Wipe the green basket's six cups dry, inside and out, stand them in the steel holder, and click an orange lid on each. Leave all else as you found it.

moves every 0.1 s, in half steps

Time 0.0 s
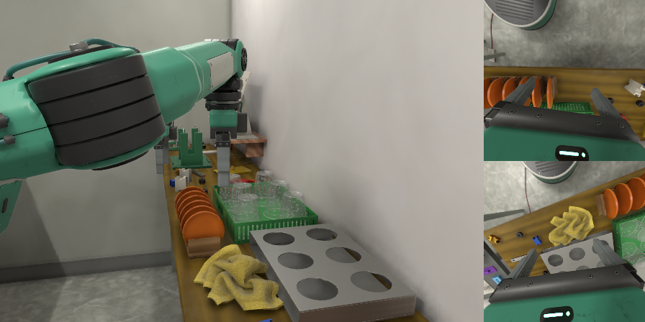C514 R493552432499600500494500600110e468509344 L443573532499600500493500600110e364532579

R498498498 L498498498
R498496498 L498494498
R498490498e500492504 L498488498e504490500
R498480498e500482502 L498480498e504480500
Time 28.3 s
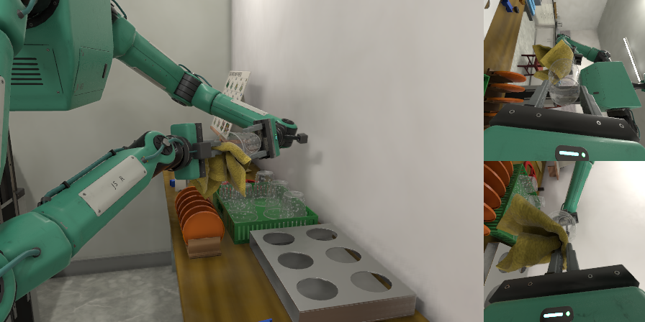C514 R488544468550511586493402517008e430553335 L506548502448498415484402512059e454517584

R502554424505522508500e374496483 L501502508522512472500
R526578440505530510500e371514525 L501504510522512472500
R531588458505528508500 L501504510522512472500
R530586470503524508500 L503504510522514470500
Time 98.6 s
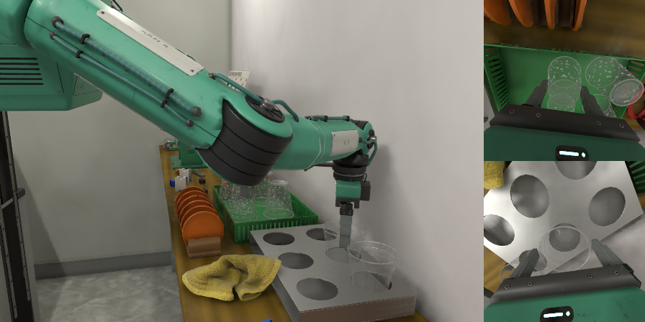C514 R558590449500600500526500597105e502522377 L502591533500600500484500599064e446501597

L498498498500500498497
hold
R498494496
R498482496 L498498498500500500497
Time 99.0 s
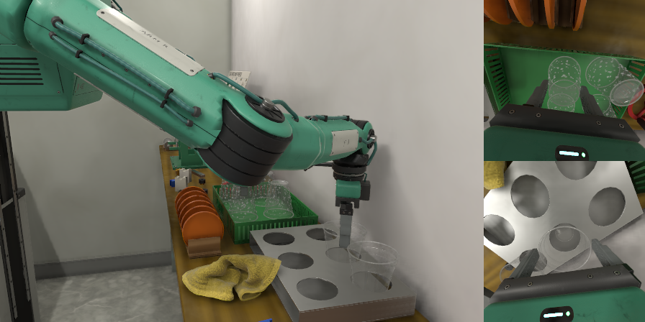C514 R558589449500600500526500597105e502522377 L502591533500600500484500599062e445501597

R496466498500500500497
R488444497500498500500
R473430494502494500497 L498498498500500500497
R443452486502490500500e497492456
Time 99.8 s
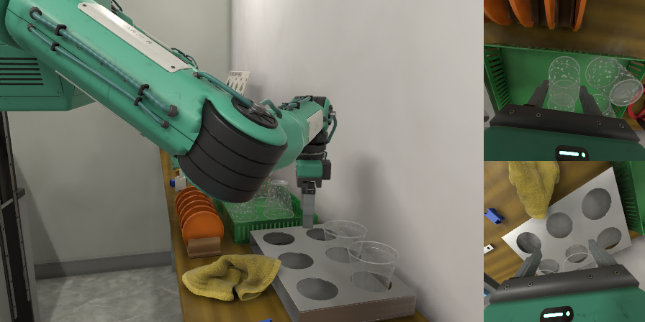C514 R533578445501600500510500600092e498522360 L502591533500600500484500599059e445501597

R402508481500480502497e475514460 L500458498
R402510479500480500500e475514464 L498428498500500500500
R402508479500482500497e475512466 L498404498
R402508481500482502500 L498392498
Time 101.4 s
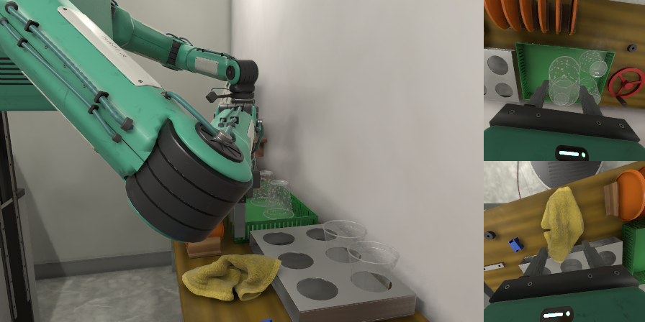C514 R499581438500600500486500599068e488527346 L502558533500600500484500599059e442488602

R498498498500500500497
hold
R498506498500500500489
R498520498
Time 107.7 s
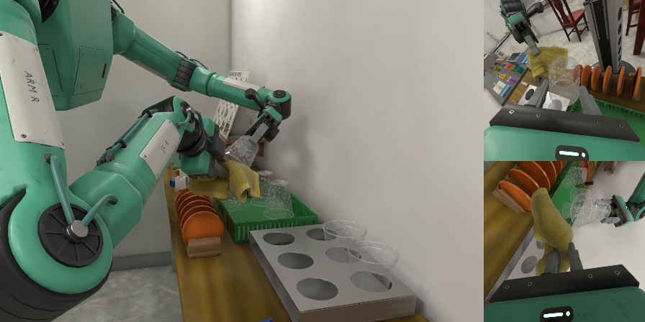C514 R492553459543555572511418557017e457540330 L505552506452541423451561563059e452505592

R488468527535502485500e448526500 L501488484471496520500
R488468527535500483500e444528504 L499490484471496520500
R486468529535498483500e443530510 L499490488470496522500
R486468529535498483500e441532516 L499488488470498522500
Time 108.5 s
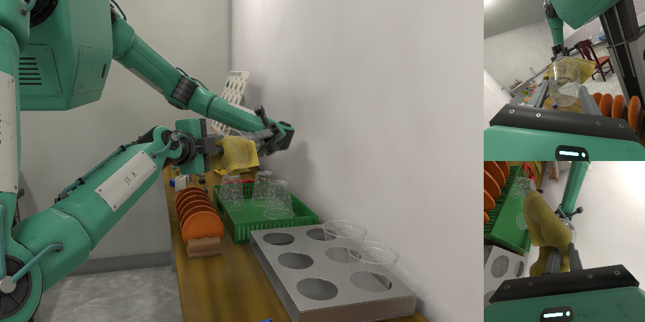C514 R490543473548510587492402516016e436554338 L505548502451492413430563533059e452520584

R526508552 Le497520488
R526508550
R523506544 L498498498500500500500
R521504543
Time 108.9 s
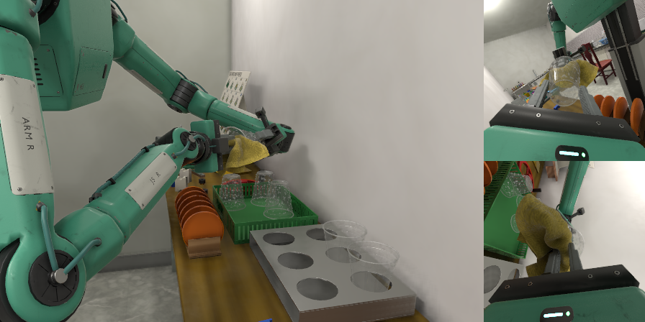C514 R496545484548511587492402516016e442558349 L506547502452490413429563532059e451522582

R521502541 L496498496
R521502539
R521504539
R519502537 L498498496502500506500
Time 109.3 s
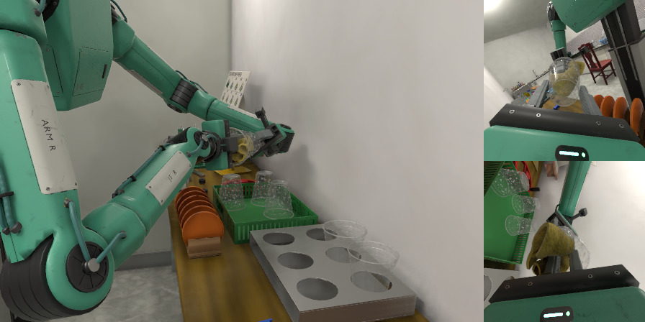C514 R501546492549511587492402517016e447560359 L506548502452490413429563532059e451522582

R512500529 L498498496521504541500e502506494
R507500518 L498498496542510577500e499510492
L498498494551512593500e504502496
R500498500 L498496494553510594500e504500498
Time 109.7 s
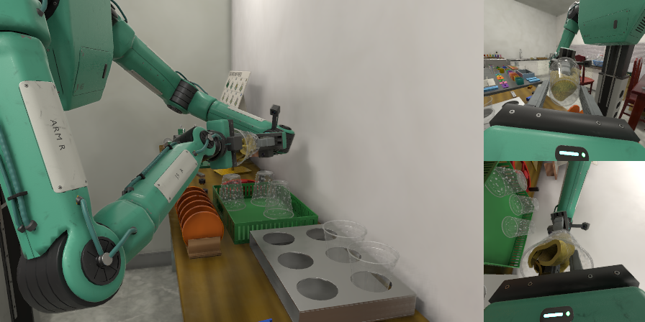C514 R503546497549511587492402517016e449561363 L506548502451489413413503549059e451523582

L498496494553510594500e500504496
L498498496553510594500e502500498
L498498496553512596500e504498500
R498498496 L498496496553512596500e502504496
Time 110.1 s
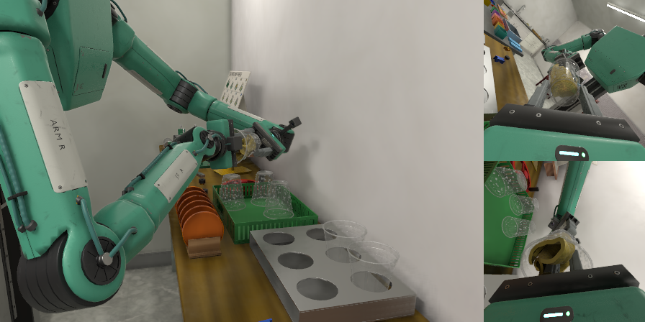C514 R503546497548511587492402517016e449561363 L506548502451489413443428541059e451523582

R493496488 L498498496553510594500
R486496475 L496498496548510587500
R477494458e487492457 L496496498530506554500
R468492442e478488441 L498496498511502519500
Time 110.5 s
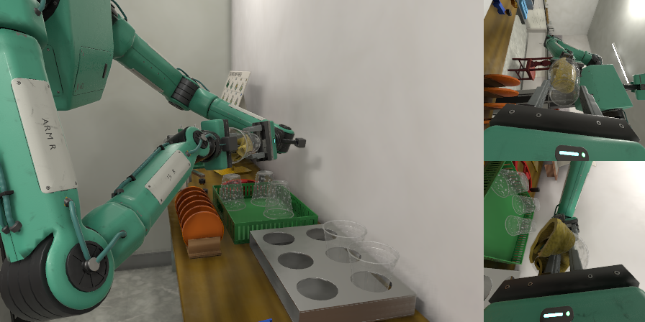C514 R499545490548511587492402517016e447560358 L506548502452490413490402517059e452520583

R463492434
R461490431
R458490425 L498500500502502494500
R458492417 L498500502507506489500
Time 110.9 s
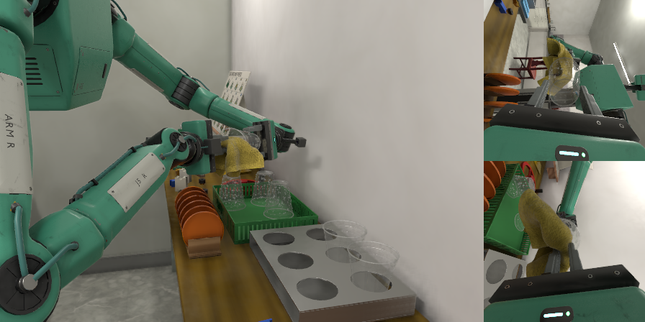C514 R491544474548511587492402517016e437556343 L506548502451492413488402516059e452520583

R463506410504506502500 L498502504515508483500
R477526409504514504500 L500502506518510475500
R503554426504524506500e381496485 L499502508520512472500
R526578444505530510500e382514529 L501502510522514472500
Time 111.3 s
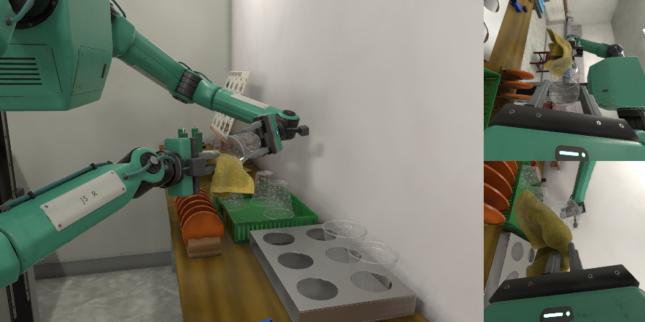C514 R488552457558511581497401515016e416551331 L506549503444514418471404504059e455515585

R533586461505528510500 L503504512522514472500
R530584472503524508500 L503504510522512470500
R525580482502518506500 L504506504522512470500
R517574491502512504500 L506506498522512472500
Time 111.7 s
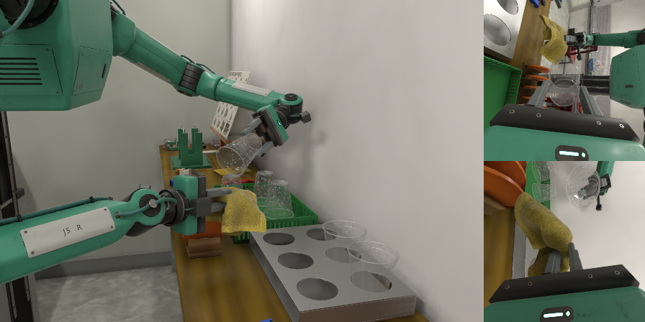C514 R495570452569512571504401513016e396555343 L507550505442539428451413492059e458509586

R514570499500506504500 L507508489522514472500
R510564503 L509512483522514472500
R510560505500504502500 L512514475522512472500
R513558507502508504500 L512514471520512472500
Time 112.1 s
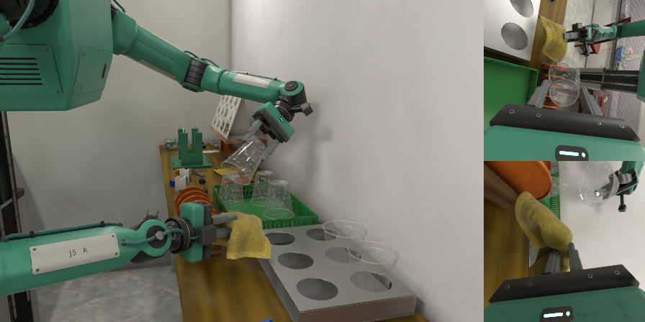C514 R498584453571513569505401513016e392559352 L510553501447562442433428485059e462505585

R517546507503516508500 L514516465520512470500
R519534507503526510500 L513520457522512472500
R514522505503524510500 L517518453522512472500
R508512501502518506500 L518520451522512470500
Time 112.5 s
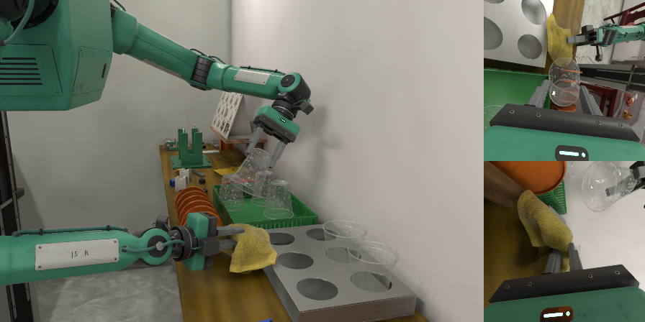C514 R502591454580516557512401510016e384561370 L513558492458581459417447482059e469504579

R504502498502510504500 L518520451522512470500
L518518449522512472500
L518518451522512472500
L518518451520512472500
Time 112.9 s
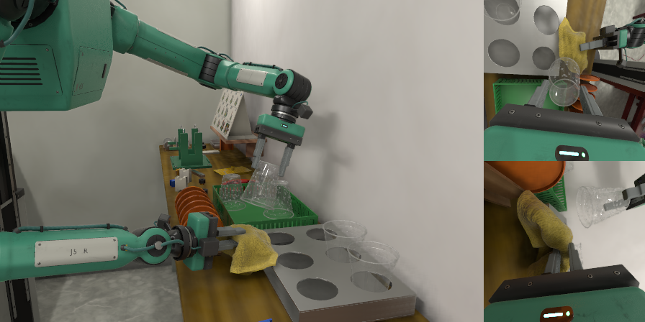C514 R502592454582516555513401509016e382561375 L518563481473594477406469483059e478502570

R498498500500500502500 L519518453520512472500e541488451
L519522455522512472500
L517536461522512470500
R498500498 L514552469518512473500
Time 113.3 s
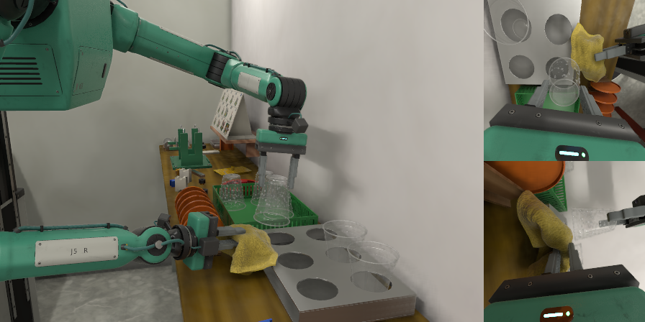C514 R502591454582517555514401509016e382561374 L522570472493600494401492489059e486501559

L507552483513508481500
L502542496509504489500
L500522500
hold
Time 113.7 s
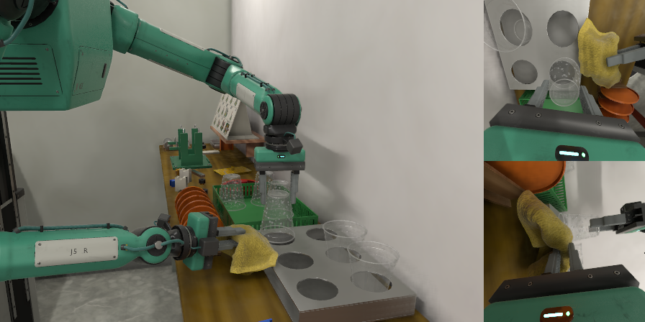C514 R502592454582517555514401510016e382561374 L524578471500600500400500492059e488505554

L498498500
hold
hold
hold
L498498502
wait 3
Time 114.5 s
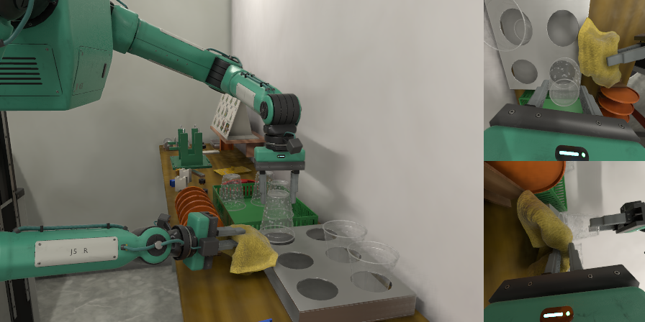C514 R502592454582517555514401510016e382561374 L523578471500600500400500492059e488505554

L498502500
L498506500
L498512500
L498516498e502502496
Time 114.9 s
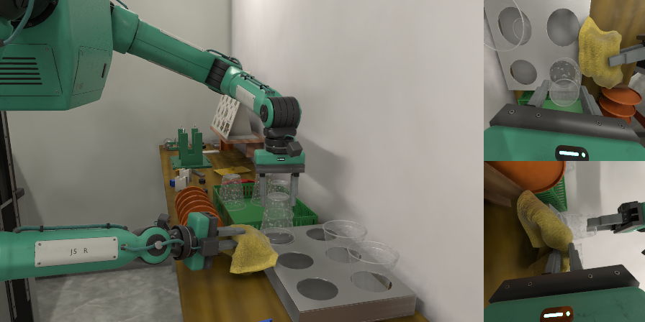C514 R502592454582517555514401510016e382561374 L523579471500600500400500492059e487505554

R502498502 L498514498
R506498504 L498506500
R513498509 L498502500
R517500513 L498498500
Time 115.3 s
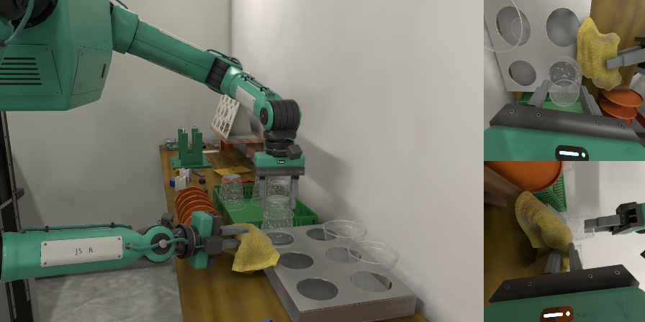C514 R505591456582517555514401509016e384562375 L523581471500600500400500492059e488505554

R523500516
R525498518
R519498515
R511498509
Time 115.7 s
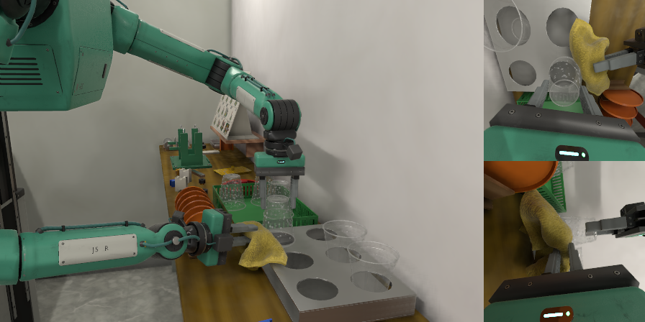C514 R510592459582517555514401510016e389564378 L524581471500600500400500492059e488505554

hold
hold
R498498500
hold
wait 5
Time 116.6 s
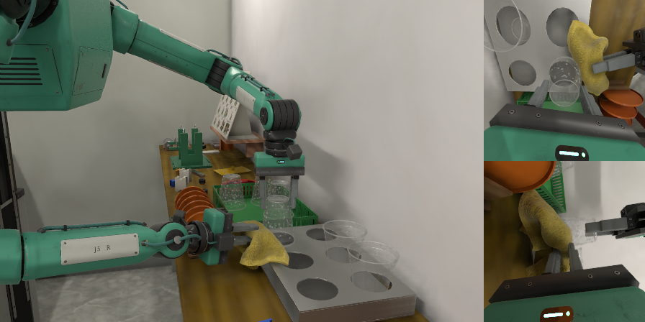C514 R510591460582517555514401510016e390564378 L523581471500600500400500492059e488505554

R506498504
R513498509
R509498507
hold
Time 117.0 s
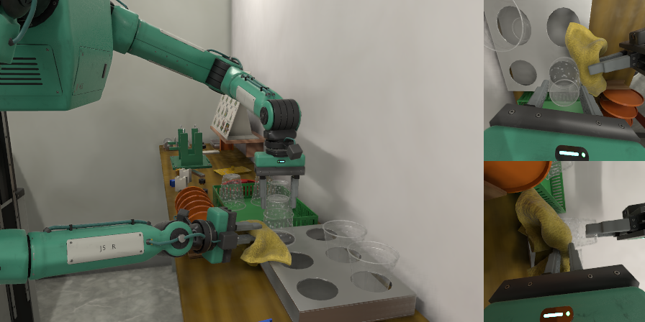C514 R512591461582517555514401510016e392565379 L524581471500600500400500492059e488505554

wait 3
R500500500
hold
R508498493 L496502498
R517498487 L496506498
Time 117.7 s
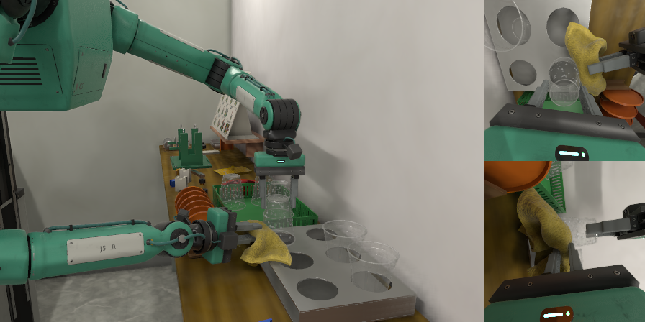C514 R512591461582517555514401510016e392565379 L524581471500600500400500492059e488505554

R510508493 L498506498
R491518509 L498506498
R483508521
R486488527
